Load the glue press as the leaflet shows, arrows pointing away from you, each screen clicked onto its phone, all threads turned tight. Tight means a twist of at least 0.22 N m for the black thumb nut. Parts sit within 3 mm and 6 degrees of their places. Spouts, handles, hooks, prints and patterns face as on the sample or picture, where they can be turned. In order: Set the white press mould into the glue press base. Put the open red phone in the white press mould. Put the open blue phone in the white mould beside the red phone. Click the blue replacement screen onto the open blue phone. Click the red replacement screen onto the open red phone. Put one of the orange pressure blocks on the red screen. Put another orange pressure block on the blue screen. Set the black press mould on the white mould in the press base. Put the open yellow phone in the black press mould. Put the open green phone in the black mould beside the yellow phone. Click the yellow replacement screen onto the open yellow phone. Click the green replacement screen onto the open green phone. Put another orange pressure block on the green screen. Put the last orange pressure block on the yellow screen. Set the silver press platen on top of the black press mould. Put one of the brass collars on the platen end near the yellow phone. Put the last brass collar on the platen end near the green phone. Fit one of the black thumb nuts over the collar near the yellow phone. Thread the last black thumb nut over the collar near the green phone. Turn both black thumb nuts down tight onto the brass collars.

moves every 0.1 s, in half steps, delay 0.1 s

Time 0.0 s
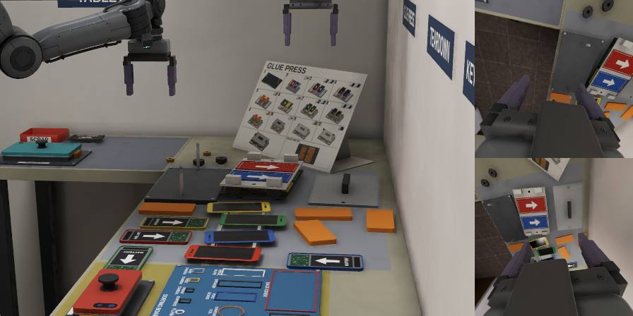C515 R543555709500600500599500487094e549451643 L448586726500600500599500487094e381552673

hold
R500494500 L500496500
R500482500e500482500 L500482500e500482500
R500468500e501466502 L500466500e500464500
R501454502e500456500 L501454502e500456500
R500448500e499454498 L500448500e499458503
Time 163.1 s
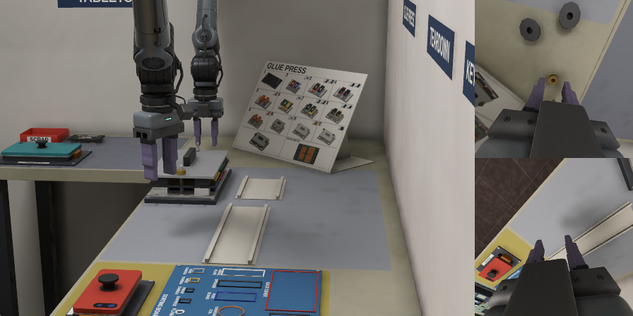C515 R461609626500600500563500578044e463491561 L479636795500600500401500513036e482501837

L502528499
L500518500
hold
hold
L501500502500500500464
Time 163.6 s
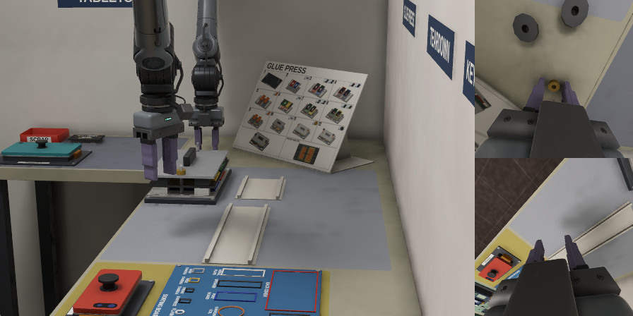C515 R461609626500600500563500578044e463491561 L479641795500600500401500513036e482504835

hold
L500500500
hold
hold
hold
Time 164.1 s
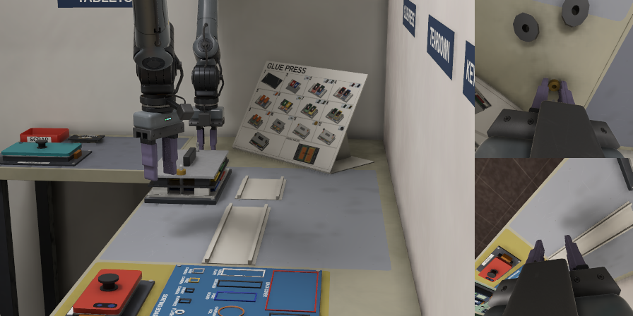C515 R461609626500600500563500578044e463491561 L479641795500600500401500513020e482504835

hold
hold
L500488500
L499472496
L498454479
L497442456
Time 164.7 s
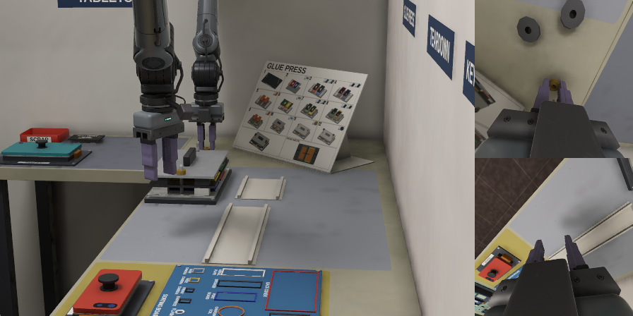C515 R461609626500600500563500578044e463491561 L479635793500600500401500513020e482500837

L496440436
L492444423
L492448416
L493452413
L493454413
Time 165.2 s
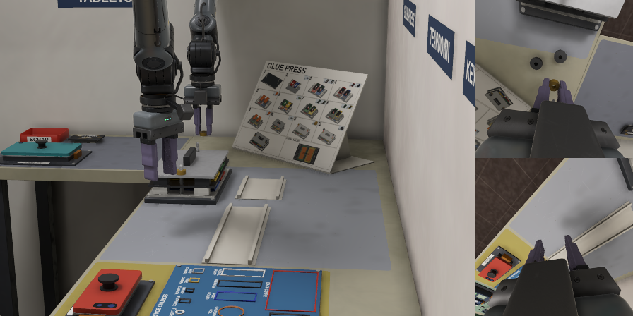C515 R461609626500600500563500578044e463491561 L477619773500600500401500513020e482501837

L493456413
L492460412
L493464411e499548467
L493474418
L497486430
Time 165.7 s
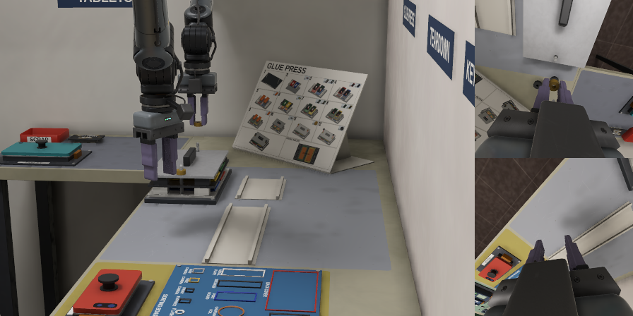C515 R461609626500600500563500578044e464491561 L475609747500600500401500513020e481512829

L496502455
L498514482
L501512497
L500504500
hold
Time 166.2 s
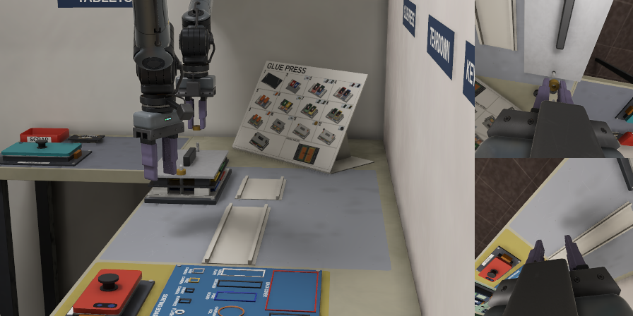C515 R461609626500600500563500578044e464491561 L474610742500600500401500513020e480518825

hold
hold
L500510500
L501520502
L501530502
L501536502
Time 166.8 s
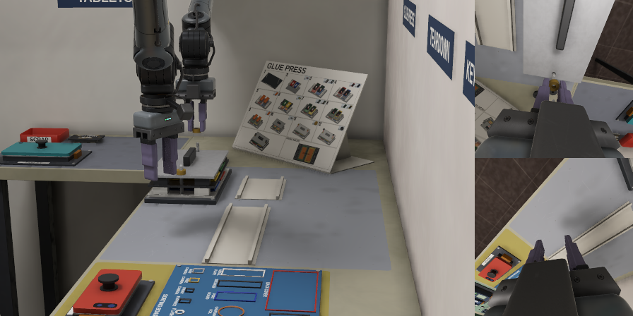C515 R461609626500600500563500578044e464491561 L474613743500600500401500513020e480519824

L500530500
L500520500
L500514500
L500510500
L500506500
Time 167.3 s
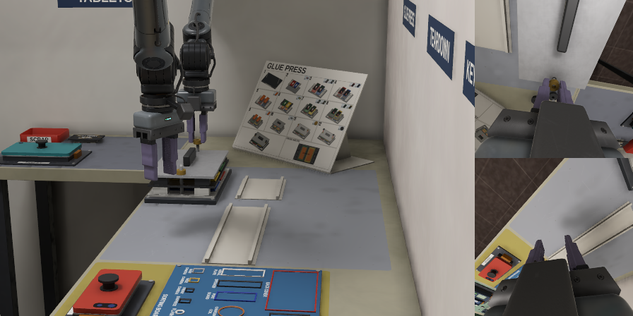C515 R461609626500600500563500578044e464491561 L475620743500600500401500513020e479521822

hold
hold
hold
L500508500
L500516500
L499518498
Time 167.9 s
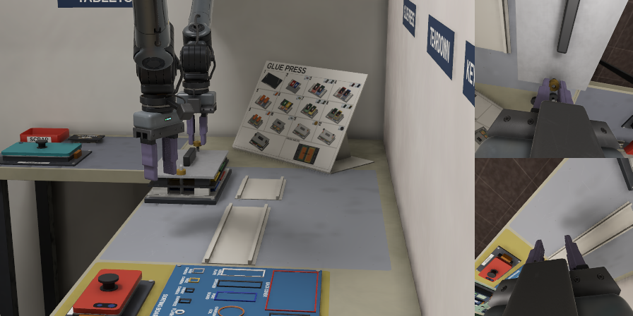C515 R461609626500600500563500578044e464491561 L474622743500600500401500513020e479522821

L500516500500500500510
L500510500
hold
hold
hold
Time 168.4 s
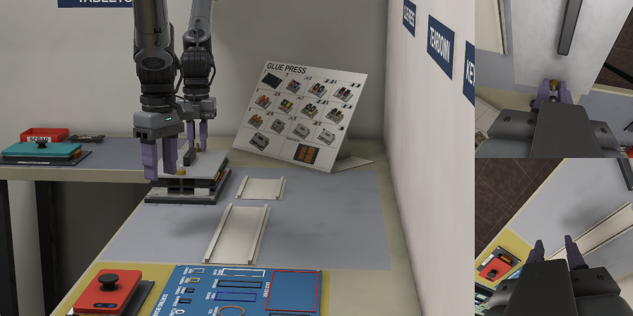C515 R461609626500600500563500578044e464491561 L474625743500600500401500513027e479522820

hold
hold
hold
L500488500
L500472500
L500454507
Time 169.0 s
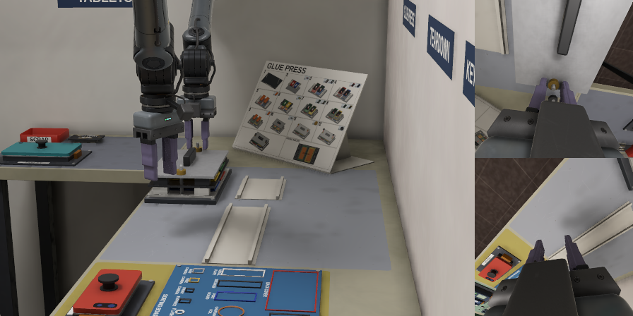C515 R461609626500600500563500578044e464491561 L474620743500600500401500513030e479521821

L500444514500496500500
L500460536500478500500
L498488554500458500515
L497516560500444500500
L499536556500436500500
